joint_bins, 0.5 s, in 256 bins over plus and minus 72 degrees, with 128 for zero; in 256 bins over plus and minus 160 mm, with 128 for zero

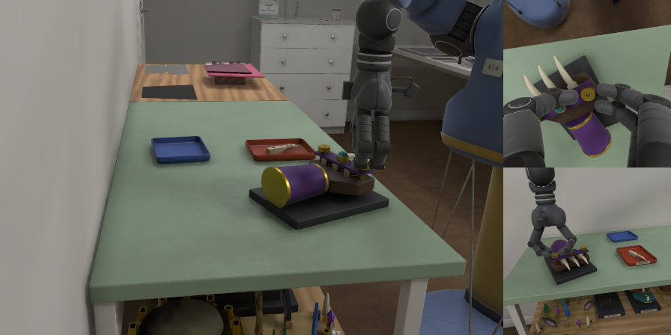R joints 123 9 -116 101 -63 28 123, 718 91 911, 0 1 -100, 53 85 1, 27, tips 0 -25 159, 15 24 160, -15 24 160. Torso joints 513. Camera 1366 749 1225, -49 -80 -34, -86 51 3

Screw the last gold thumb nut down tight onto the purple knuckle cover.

127 128 128 129 129 126 128 45 128 128 128 128 128 128 128 128 128 128
